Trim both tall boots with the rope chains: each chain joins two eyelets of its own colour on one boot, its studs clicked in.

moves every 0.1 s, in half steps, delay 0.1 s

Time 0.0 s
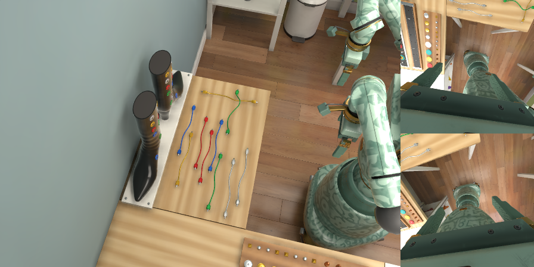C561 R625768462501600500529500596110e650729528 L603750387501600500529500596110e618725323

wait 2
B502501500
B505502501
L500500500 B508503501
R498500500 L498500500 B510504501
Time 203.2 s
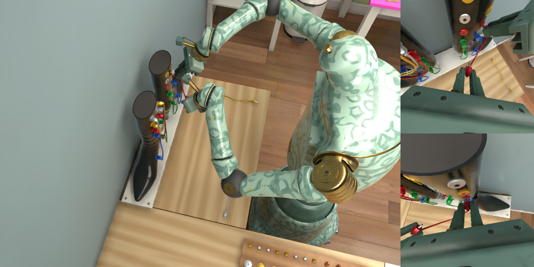C561 R482801480442581492487501599014e570759531 L495802452466582546581500559012e532799371

hold
R494496499
hold
hold
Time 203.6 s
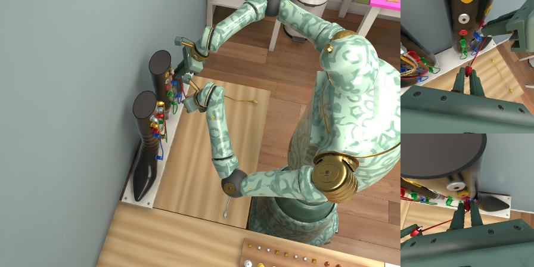C561 R482801480442581492487501599014e569759530 L495802452466582546581500559012e533799371

hold
hold
hold
R497498497
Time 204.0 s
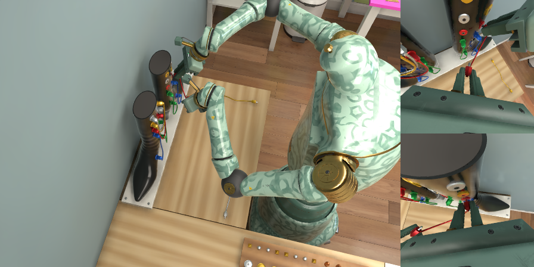C561 R482801480442581492487501599014e569759530 L495802452466582546581500559012e532799371

R500498498e505494505
R502498498
R505498497
hold
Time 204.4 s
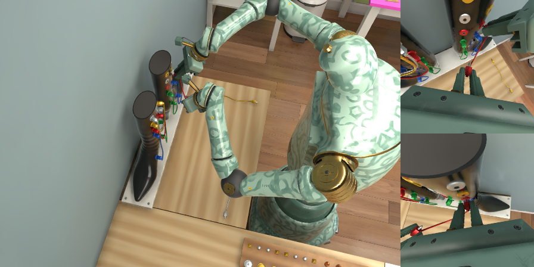C561 R482801480442581492488501599014e570758531 L494802452467582546580499559012e532799371

hold
R503498497500500500510
R503498497500500500504
hold
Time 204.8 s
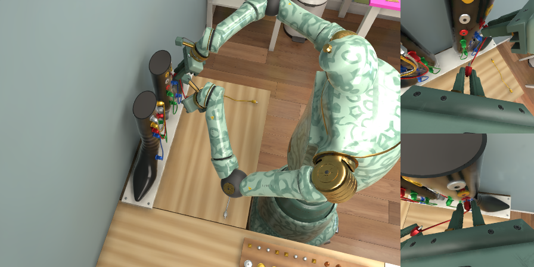C561 R482801480441581492488501599020e570758531 L494802452466582546580500559012e532799371

hold
R520504502
R538508504
R532506505
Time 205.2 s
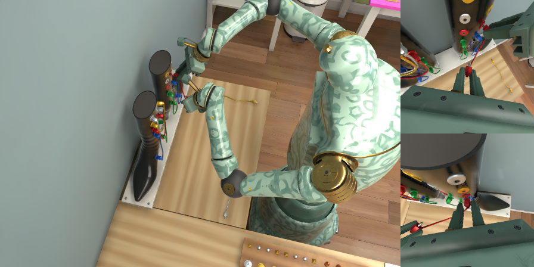C561 R485801480441581492488501599018e571759532 L494802452467582546581499559012e532799371

R514502503
hold
hold
hold
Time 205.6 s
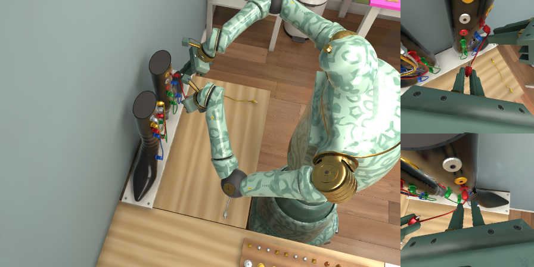C561 R487802480441581492488501599018e573759534 L494802452467582546580499559012e532799371

hold
R500498500500500500489
hold
hold
hold
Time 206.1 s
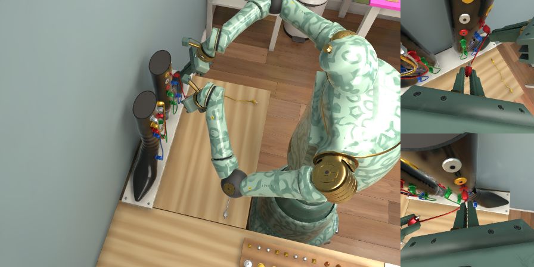C561 R487802481442581492488501599004e573759534 L495802452466582546581499559012e532799371

R498500498
R493500496
R484498499
R475496501
R471494500
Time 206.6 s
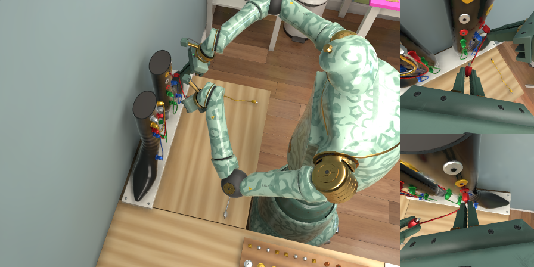C561 R486802480442581492488501599004e572759532 L495802452466582546581500559012e532799371

R473498500500500502500
R480498500
R490500498
R494500499 L494502499
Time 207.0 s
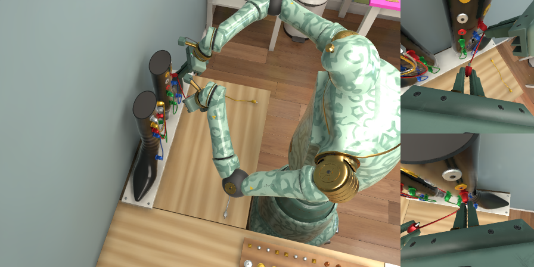C561 R485802481443582492487501599005e571759532 L496801452466582546581500559012e533799371

R495500497
R495500497
hold
hold
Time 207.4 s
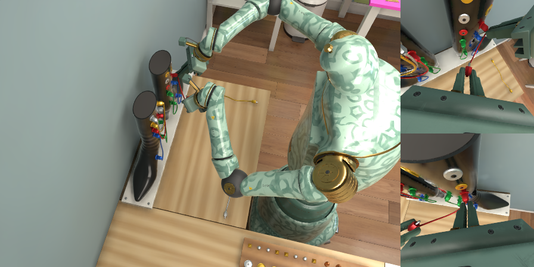C561 R485802480442581492487501599004e571759532 L495802452466582546580500559012e532799371

hold
hold
hold
hold
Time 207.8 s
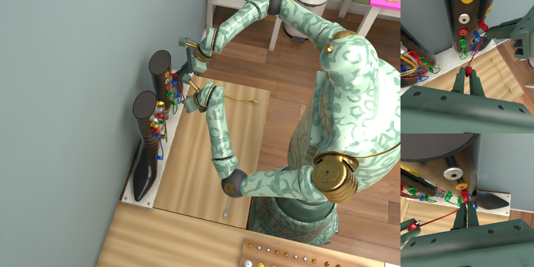C561 R485802480442581492487501599004e571759532 L495802452466582546580500559012e532799371

hold
hold
hold
hold
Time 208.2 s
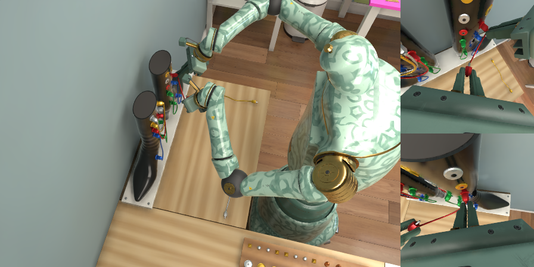C561 R485802480442581492488501599004e571759532 L495802452466582546581500559012e532799371

hold
hold
hold
R494500499500500502530
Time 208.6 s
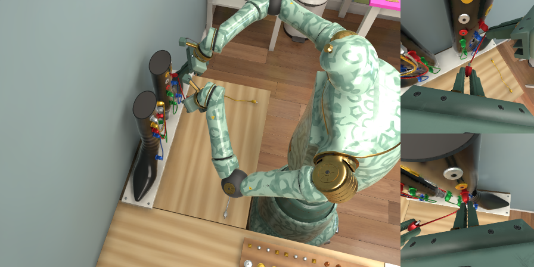C561 R485802480442581492487501599004e571759532 L495802452466582546581500559012e532799371

hold
hold
R498500500
hold
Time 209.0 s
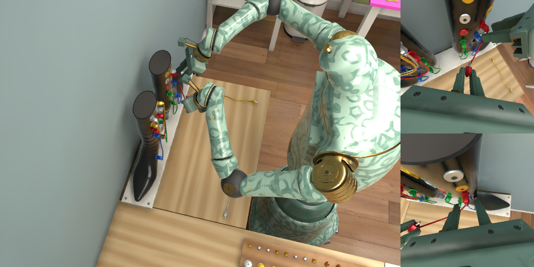C561 R484802480441581492487501599034e571759532 L494802452466582546580499559012e532799371

hold
R504498499
R512496501
R524494501 L498498500500498500500
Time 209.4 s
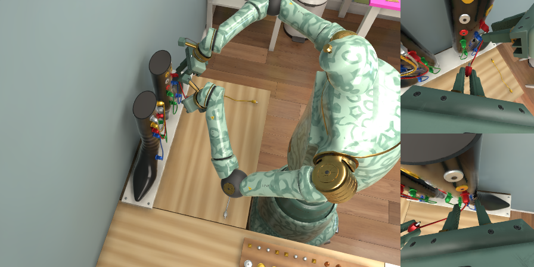C561 R484802480441581492487501599034e571759532 L494802452466582546580499559012e532799371

R542496493500498500500 L487498501500490502500
R554504477500494500500 L471496502502482502500
R553520452500488498500 L450494503502470502500
R548536429500484498500 L439492505502462502500
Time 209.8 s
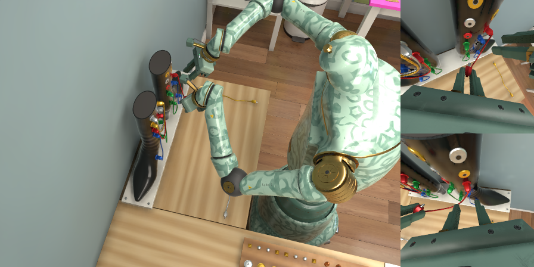C561 R493802478441580491485501599034e575759535 L491802452463582544576500565012e532798372

R544548413500482500500 L450494503502468502500
R543554407500482500500 L469496501502480502500
R543554405500480500500 L488496499502490502500
R543554405498480500500e469532463
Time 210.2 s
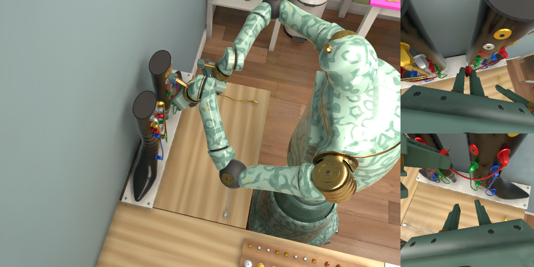C561 R503812461443581484473500596034e571765532 L480801453453581535560500580012e531793377

R543554405498480500500 L500498500
R541552405500478498500
R538550400500476498500
R535546397500472500500
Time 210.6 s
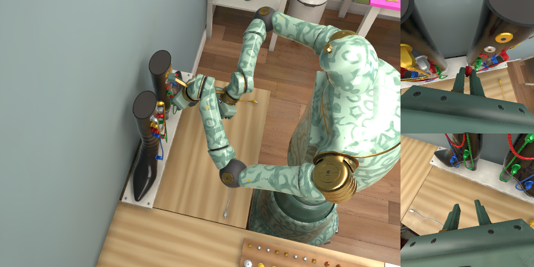C561 R512824440447581475458501591034e564773522 L480801453452581534558500581012e531793378

R531538396500468500500
R529534396500464500500
R525534393500464500500
R525534393500464500500e475518425
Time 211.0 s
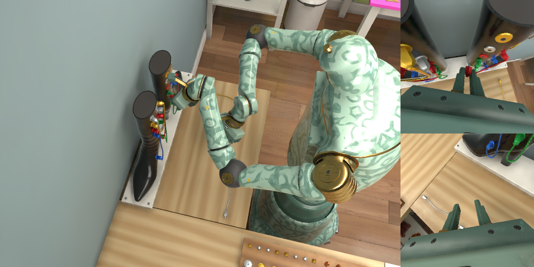C561 R519833417455581464438501578034e558781508 L480801453452581534558500581012e531793378

R528534391500462500500e478514422
R525532393500462500500
R526534391498462500500
R525536393498462500500
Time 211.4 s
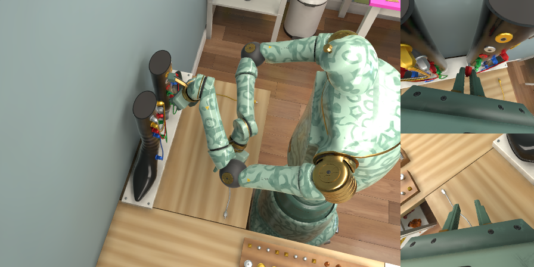C561 R524841393467582453419500558034e553785490 L480801453452581534558500581012e531793378

R524538401500466500500
R519542412500470500500
R513542439500478500500
R508538465500488500500
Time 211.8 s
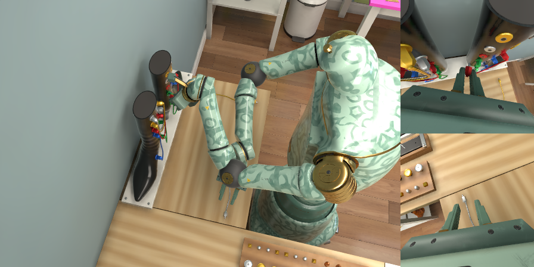C561 R529850371480582446407501536034e553789470 L480801453452581534558500581012e531793378

R503524486
R500512498500498500500
hold
hold
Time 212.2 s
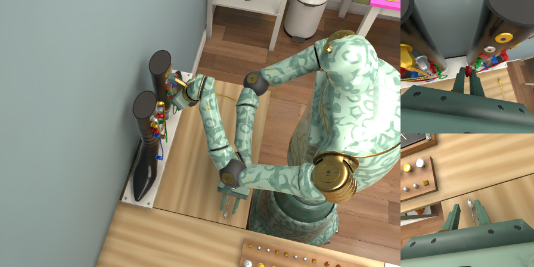C561 R530856366484582445405501530034e555792465 L480801453452581535558500581012e531793378

hold
hold
hold
hold
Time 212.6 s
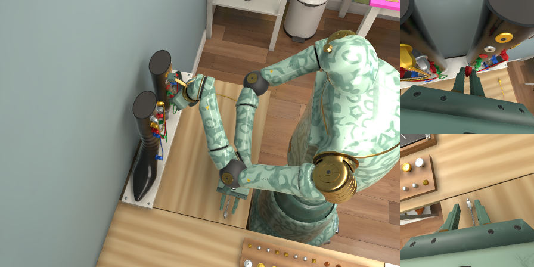C561 R530856366484582445405501530034e555791465 L480801453452581535558500581012e531793378

hold
R499514496500498500500 L503506513
R495528493500496500500 L504512529
R495534493500494500500 L503516542498500498500
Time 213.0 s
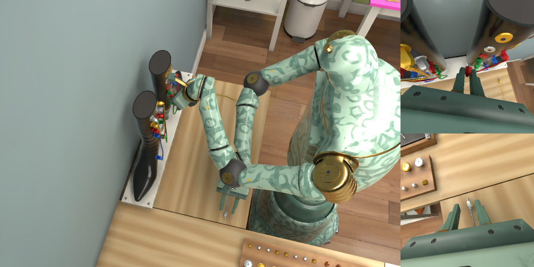C561 R530857366484582445404501529034e555792464 L480801454452581534558500581012e531793378

R496532491500492502500 L501516549
R499520494 L496510538
R500506498 L487504522
L483500513
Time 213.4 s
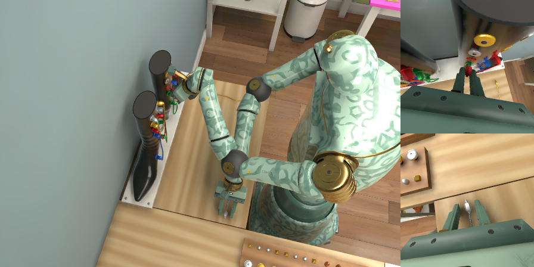C561 R529863364486581444403500525034e558795461 L480805464453582534558500581012e532790385

L483500511
L488500510
L490500506
hold
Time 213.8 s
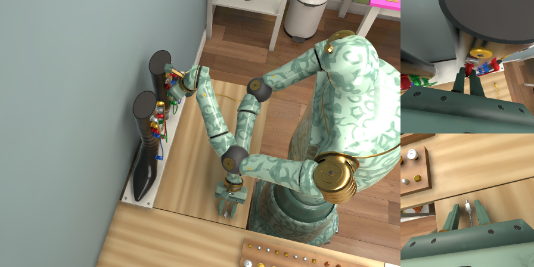C561 R529863364486581444403500525034e558795461 L477805465453582534559500581012e532788387

hold
L498500502
L504500499
hold
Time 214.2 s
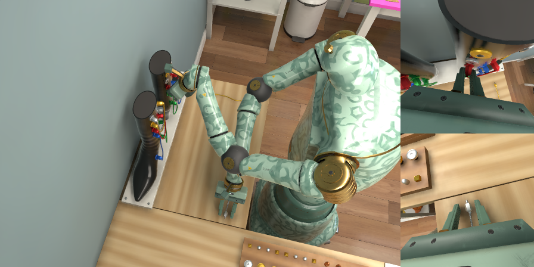C561 R529863364486581444403500525034e558795461 L477805465453582534558500581012e532788387

L504498499
hold
hold
R502498502500488500500 L495500503
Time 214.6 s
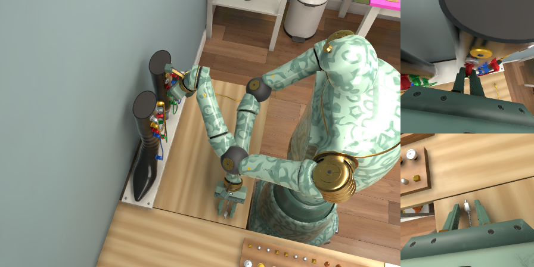C561 R529863364486581444403500525034e558795461 L477805466453581534558500581012e532788387

R501498504500478500500 L488500508
R499500504 L486500507
hold
R498500502498498498500 L493500503
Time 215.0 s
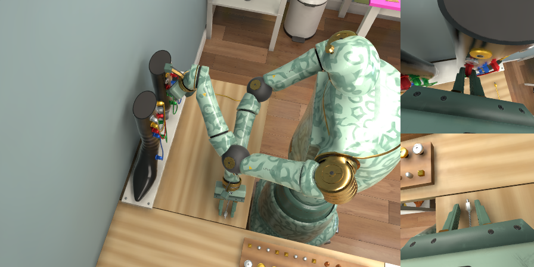C561 R529863365491581443401500516034e557795461 L477805466454582533559500581012e532787388

L498500500
R500500502500500500500
hold
hold
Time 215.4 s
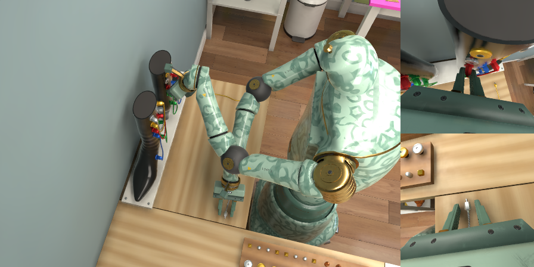C561 R529863365492581442401501515034e557795461 L477805466453582534559500581012e532788387

L498500502
hold
hold
R500500500500500500466
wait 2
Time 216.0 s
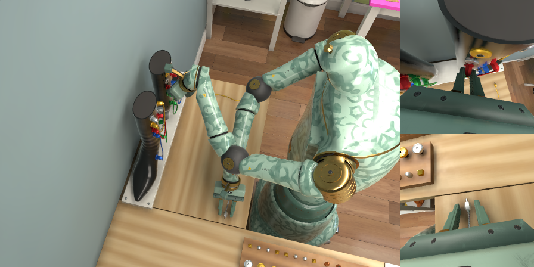C561 R529863365492581442401501515017e557795461 L477805466453582534559500581012e532788387

hold
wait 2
L498500500500500500540
L498500500500500500540
L500500500500500500530
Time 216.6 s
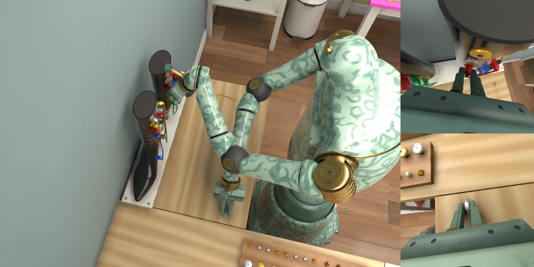C561 R529863365492581442401501515014e557795461 L477805466453582534559500581030e532788387

R500498500
hold
hold
R500500500
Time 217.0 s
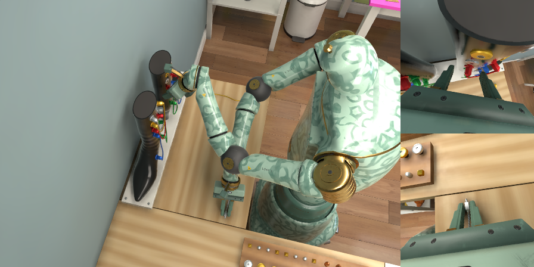C561 R529863365492581442401501515014e557795461 L477805466453582534559500581060e532788387

hold
L507498497
L517494489
L528492473497506503500
L541496454492518508500
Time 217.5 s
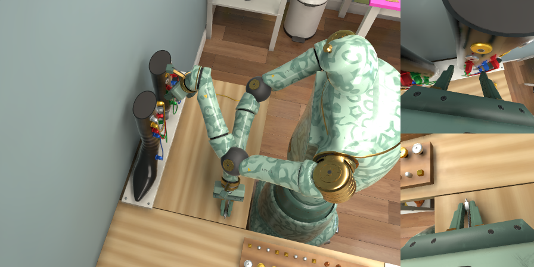C561 R529863365492581442401501515014e557795461 L479804464453582534559500581060e532789386

R502494502 L541508435482538519500e494538423
R502484509 L532524421470562532500
R504468521500504500500e481476533 L525534413462576541500
R506450540500512500500 L524540409458582544500
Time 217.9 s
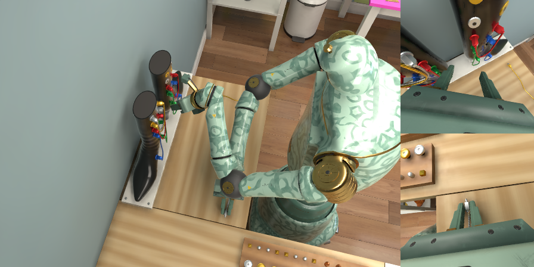C561 R529861366491581442401501516014e557794462 L487807449451578538581525554060e531797370

R510432557500520500500 L522542409455584547500
R513422572500528500500 L522542411454582549500
R515418581500534498500 L522542409452582553500
R515418583500536498500 L522540409454580553500
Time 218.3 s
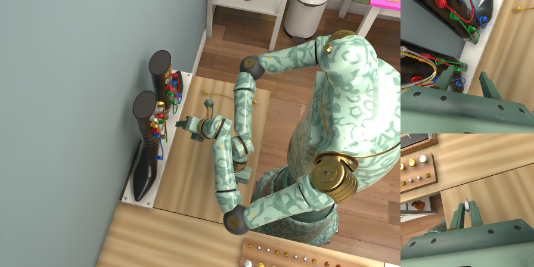C561 R531846380481581445405500532014e552786478 L492816429448573544577563487060e534800342

R514420585500538500500 L522540411454578553500
R514424587500540500500 L524540411453578555500
R514428593500540500500 L523540413453576557500
R514436595500538498500 L524538417455570556500
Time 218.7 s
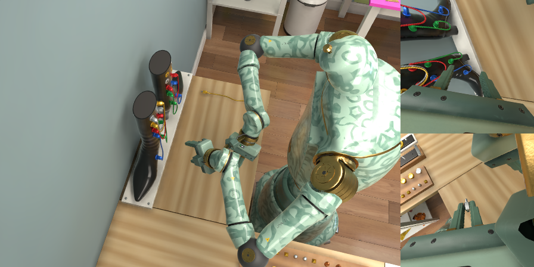C561 R534829399467581452418501558014e552778496 L497825410447568551522569431060e543794315

R514440593500538498500 L522534429463560549500
R513446583502534500500 L515522448471544537500
R509454561502524500500 L509512469483526523500
R506462538502514498500 L503506488
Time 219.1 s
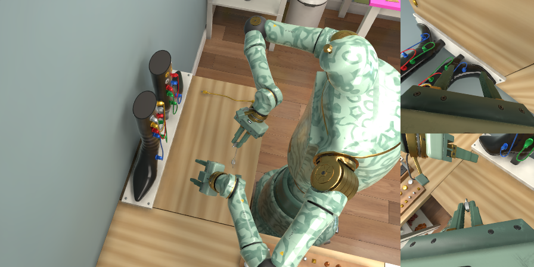C561 R537817418456581462436501577014e555769510 L501831396446563556471548417060e553785298

R504466519500508498500 L500502498498502502500
R501468506
R499462504 L503500505500502500500
R498450508502502500500 L505500513499504504500
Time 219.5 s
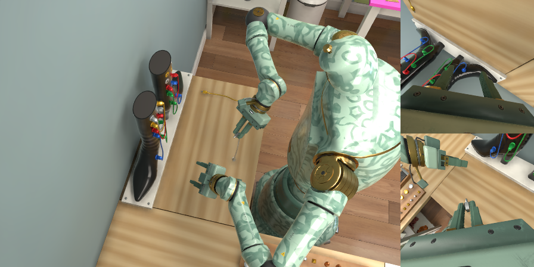C561 R538809421455582464440501580014e556762513 L501832395446563556468546417060e554784297

R494436517502506500500 L513504534494508509500
R488424528500510500500 L525512563489514514500
R478428536500514500500 L534516587486520517500
R468442542500518500500 L541518603485524523500
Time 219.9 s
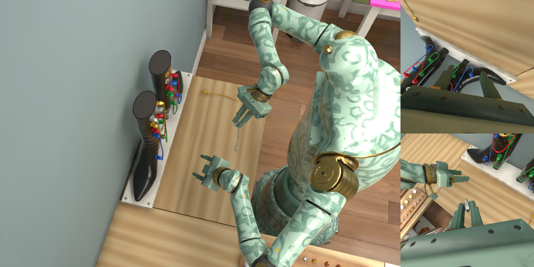C561 R536795426453582468444501583014e558751516 L505834405446562557457538418060e551789302

R459462548500524500500 L544520608484526525500
R454482553500528500500 L544520606482524525500
R448494558500530500500 L542518607482524525500
R448498560500530500500 L542518609484524525500
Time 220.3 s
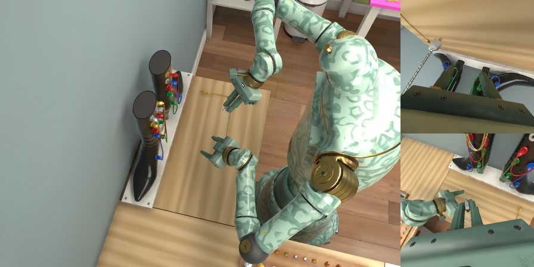C561 R526788437448582477460501592014e562743521 L514838429446560559437518425060e545803321

R451500557500530500500 L529516601485520521500
R456498550502528502500 L508512586489516514500
R465498539502522502500 L493504570494510509500
R471500530500516500500 L487500559
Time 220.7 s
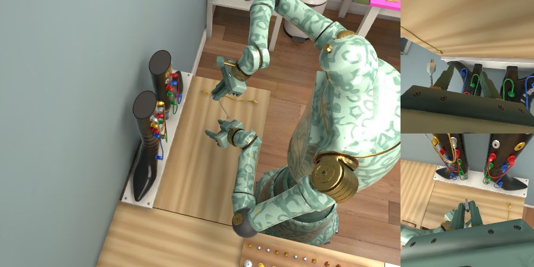C561 R516788449444582488481501598014e565743525 L518841450446558561426501433060e541809342

R481500520500510500500 L494498546
R491498512500506500500 L513496536
L521496525
R500498500 L517496516
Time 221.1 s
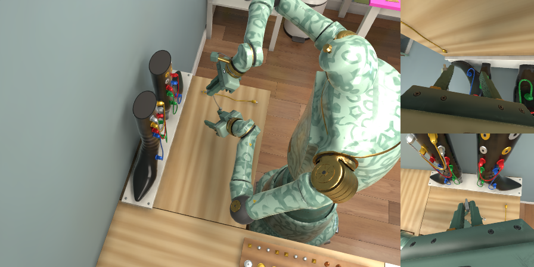C561 R512788453444582492488501599014e566743525 L519841460446558561425500434060e540810353

L509498506
hold
hold
hold
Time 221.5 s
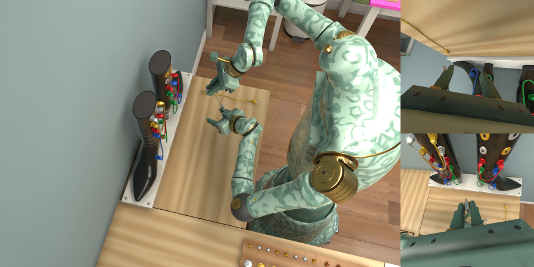C561 R512788453444582492488501599014e566743526 L520841461446558561425500434060e541811355

hold
hold
hold
hold
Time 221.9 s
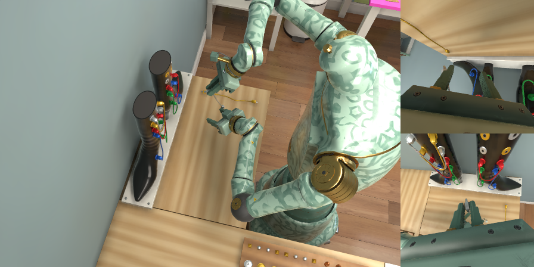C561 R512788452444582492488501599014e566743525 L520841461446558561425500434060e541811355

L500500500500500500460
L500500500500500500460
L500498500500500500460
L502498500500500500480
